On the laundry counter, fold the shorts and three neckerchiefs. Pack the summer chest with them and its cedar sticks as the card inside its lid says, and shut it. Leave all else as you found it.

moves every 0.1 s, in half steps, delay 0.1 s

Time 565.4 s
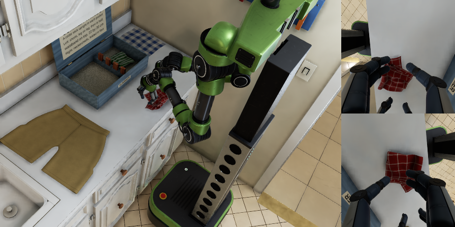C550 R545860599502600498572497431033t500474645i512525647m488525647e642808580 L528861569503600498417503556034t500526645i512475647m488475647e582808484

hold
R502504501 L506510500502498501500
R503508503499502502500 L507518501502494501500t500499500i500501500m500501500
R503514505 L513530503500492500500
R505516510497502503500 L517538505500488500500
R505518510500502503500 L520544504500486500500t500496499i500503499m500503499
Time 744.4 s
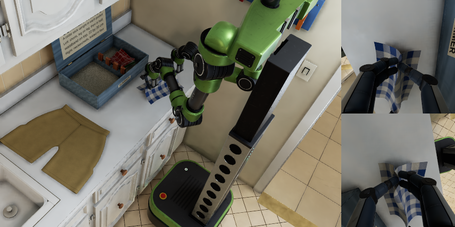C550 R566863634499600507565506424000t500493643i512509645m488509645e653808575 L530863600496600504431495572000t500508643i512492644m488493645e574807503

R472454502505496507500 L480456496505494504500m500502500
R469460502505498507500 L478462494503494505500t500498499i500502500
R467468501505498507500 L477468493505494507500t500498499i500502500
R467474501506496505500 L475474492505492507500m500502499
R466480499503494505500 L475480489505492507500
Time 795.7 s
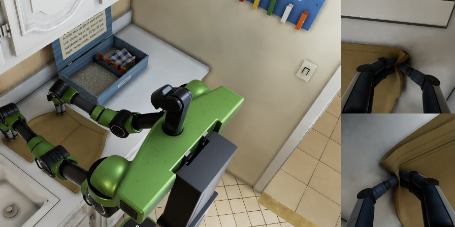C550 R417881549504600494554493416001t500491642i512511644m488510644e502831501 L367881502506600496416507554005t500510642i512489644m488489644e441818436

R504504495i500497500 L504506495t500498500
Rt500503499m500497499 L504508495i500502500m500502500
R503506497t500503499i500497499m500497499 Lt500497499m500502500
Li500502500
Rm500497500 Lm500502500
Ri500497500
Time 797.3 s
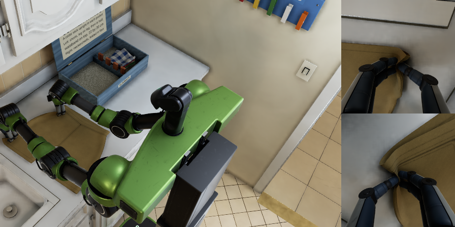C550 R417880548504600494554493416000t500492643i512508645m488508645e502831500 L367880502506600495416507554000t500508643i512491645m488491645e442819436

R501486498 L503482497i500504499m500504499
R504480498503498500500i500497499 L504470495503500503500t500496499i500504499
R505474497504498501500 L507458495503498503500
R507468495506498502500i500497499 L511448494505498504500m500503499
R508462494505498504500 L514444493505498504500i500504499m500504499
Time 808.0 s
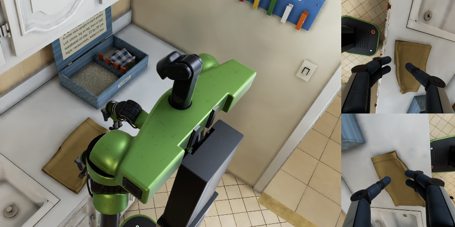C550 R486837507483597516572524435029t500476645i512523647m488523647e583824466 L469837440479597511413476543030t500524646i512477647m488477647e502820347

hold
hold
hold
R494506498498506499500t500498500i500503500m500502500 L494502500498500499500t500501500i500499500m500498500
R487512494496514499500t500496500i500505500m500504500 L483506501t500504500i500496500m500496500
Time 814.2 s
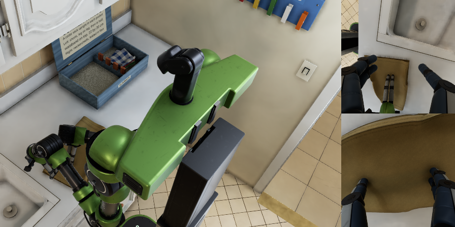C550 R449880492500600499472499404126t500425645i512575646m488574647e530817472 L423848444502600499409502541089t500554646i512447647m488447647e498823384

R493504508500476500500i500499500
R493506508500476500500t500501501
R493506508499478502500
R496506507499478502500
R495504506500476500500
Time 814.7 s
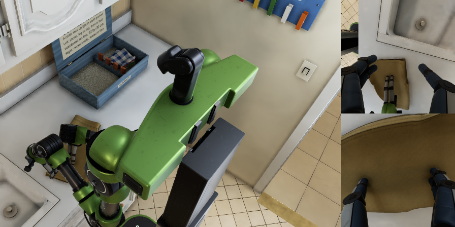C550 R448880493500600499488499401126t500425646i512575646m488574647e531817473 L423848444502600499409502541089t500554646i512447647m488447647e498823384

R495506506500476500500i500498500m500499500
R495506506500476500500
R495506506499476502500t500501500i500498501
R493506508499476502500i500499501
R493506508499478502500
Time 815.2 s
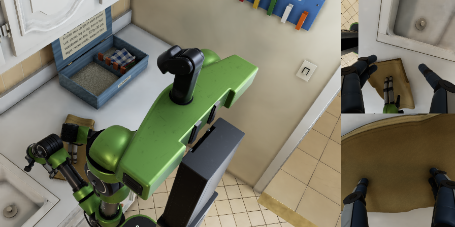C550 R446880495500600499505499400126t500425646i512574646m488574646e533818473 L423848444502600499409502541089t500554646i512447647m488447647e498823384

R495506506500478500500
R495506506500480500500t500501500
R498506506498482499500
R499504504498486499500
Ri500498501
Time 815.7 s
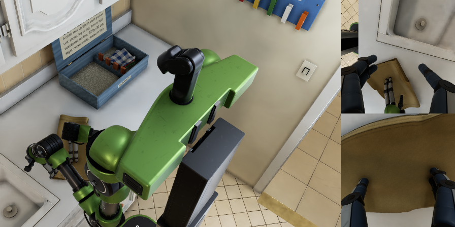C550 R445880496501600499519499402126t500425645i512574646m488574646e534818473 L423848444502600499409502541089t500554646i512447647m488447647e498823384

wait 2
Rm500498501
R500506500499496502500
R500506500499492502500
R499506502500486500500
R500506503500482500500
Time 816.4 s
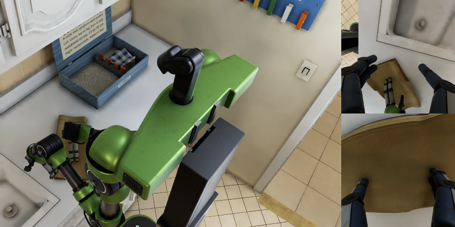C550 R445880496500600499522499403126t500425645i512574647m488574646e534818473 L423848444502600499409502541089t500554646i512447647m488447647e498823384

R500506503500478500500
R500506503500478500500
R499506502500476500500m500499501
R499506502500478500500
R499506502500478500500
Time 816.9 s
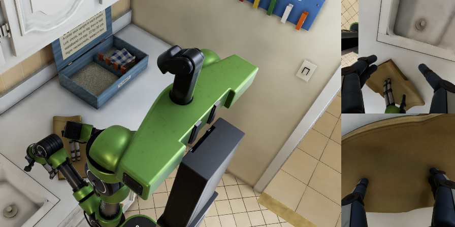C550 R444880497500600499537499407126t500425645i512574647m488574647e536819474 L423848444502600499409502541089t500554646i512447647m488447647e498823384

R500506503500478500500t500500501
R500506503500476500500
R500506503500476500500
R500506503499476502500
R500506503500478500500
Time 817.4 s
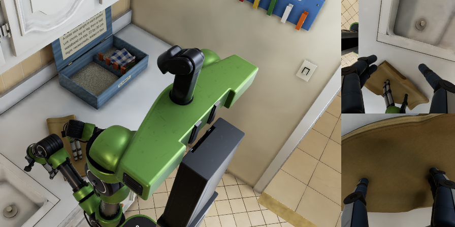C550 R443880497500600499551499414126t500425646i512574647m488574647e538820474 L423848444502600499409502541089t500554646i512447647m488447647e498823384

R500506503500478500500t500501500m500499500
R499506502500478500500
R499506502500476500500
R499506502500476500500t500501500
R500506503500478500500
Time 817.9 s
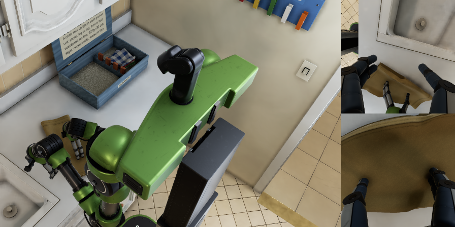C550 R443880498500600500564499423126t500425646i512574647m488574647e540820474 L423848444502600499409502541089t500554646i512447647m488447647e498823384

R500506503500478500500
R500506503499478502500
R499506502500476500500
R499506502500476500500
R499506502500478500500
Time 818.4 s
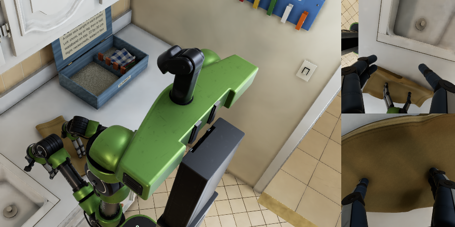C550 R442880499500600499576499435126t500425646i512574647m488574647e541820475 L423848444502600499409502541089t500554646i512447647m488447647e498823384

R500506503500482500500
R500506503500486500500i500499501
R502506501500490500500
Rt500500499
Ri500499500m500499500
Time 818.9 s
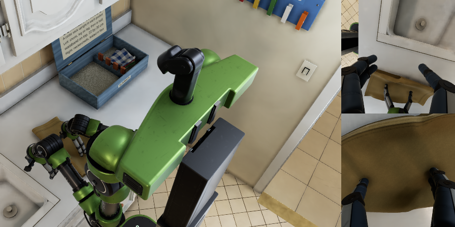C550 R442880499501600499582499443126t500425646i512574647m488574647e541820475 L423848444502600499409502541089t500554646i512447647m488447647e498823384

hold
hold
R503498500t500500501 L502504513500502500500
R503492500t500501501i500498500m500498500 L503508527500504500500
R503482500i500497500 L503514545500508500500t500496500i500503500m500503500
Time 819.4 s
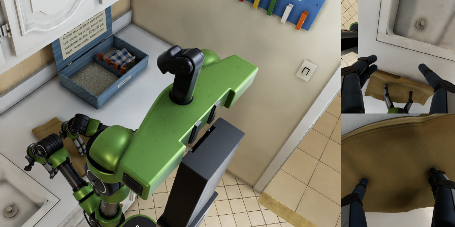C550 R442879499501600499583499444126t500425645i512573647m488573647e541820475 L423849446502600499409503542089t500554646i512447647m488447647e497823385

R503474500t500503501i500497500m500497500 L505518558500510500500t500501500i500499500m500499500
R503472503t500505502i500498501m500497501 L507520565500510500500t500497500i500503500m500503500
R505474504500502500500t500509503i500496502m500494502 L509522566500510500500t500500499i500500499m500500499
R508480509498504499500t500502500i500497500m500497500 L510524565500512500500t500500499i500501500m500501500
R509484514498506499500t500501498m500497499 L510526565502512501500t500499500
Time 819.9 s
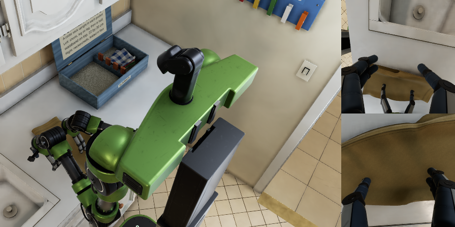C550 R443874500501600499582499443118t500432648i512568648m488567648e542821475 L424853460502600498413503549086t500552645i512449646m488449646e492823390

R511486521498508499500t500500498m500498499 L511528563502512501500t500500501
R514486526500508500500t500506499i500498499m500497499 L511530563503510500500i500501500m500501500
R519488530500508500500t500504500i500497500m500496500 L513532562501510498500
R520490531500508500500t500504500i500493500m500495500 L514532560500510500500
R522492533498508499500t500504500i500496500m500495500 L515534559500510500500
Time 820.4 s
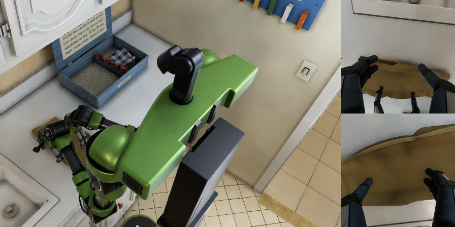C550 R446871506501600498579498438110t500436646i512564647m488562647e543821476 L426860474502600498417503556085t500552646i512449647m488449647e489822397

R520494531498508499500t500508500i500493500m500495500 L517536557502510501500t500500499
R522498530500506497500t500506500i500491500m500495500 L516538554502510501500
R520500526501506498500t500507500i500493500m500495500 L516540551502510501500
R517502520m500495500 L516536543501508498500
R514504515t500504500i500496500m500495500 L514528533501506498500
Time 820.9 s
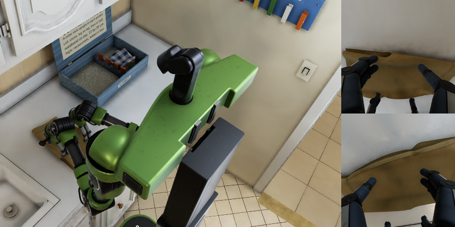C550 R450870512502600498576497435092t500445646i512554647m488555647e544821477 L429868486502600498422503562085t500552645i512450647m488449647e487820403

R509504508t500501500i500499500m500499500 L507516519
Rt500504500i500496500m500496500 L505508507502502501500
Rt500501500i500500499m500499500
Rt500504500i500497500m500496500
Rt500499500i500501500m500499500
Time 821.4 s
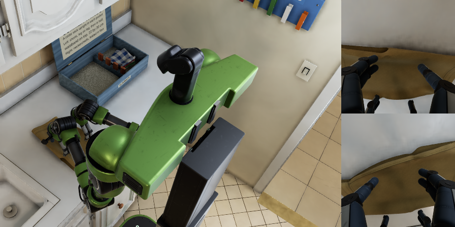C550 R451870513502600498575497434084t500449646i512551647m488551647e545821477 L430870488502600498423503563085t500552645i512450647m488449647e487820404

R501502498t500500499i500499500 L501502498
R500506500t500499500 L503506503
R498510499 L503510505
R497516497 L506516508
R495522496 L506520508
R497526497 L505526507
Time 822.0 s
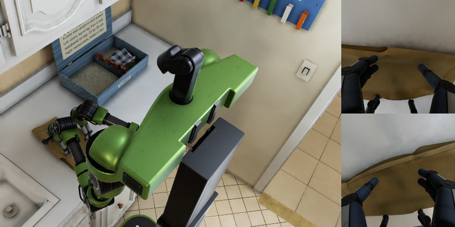C550 R450872513502600498575497434085t500448646i512550647m488550646e545821477 L430871489502600498423503563085t500552645i512450647m488449647e486820405

R500528497 L502526504
R501528498 L502528501
R501528498 L501528498
R501522498 L501524498
R501518498 L503520497
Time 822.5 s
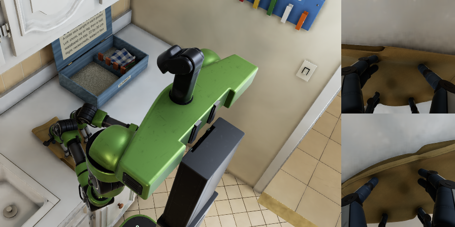C550 R450878513502600498575497434085t500448646i512550647m488550646e544821477 L431877490502600498423503563085t500552645i512450647m488449647e486820405

L501512498
hold
Rt500501500
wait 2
R503504500 L501502498
R503506500 L501506498
L501508498
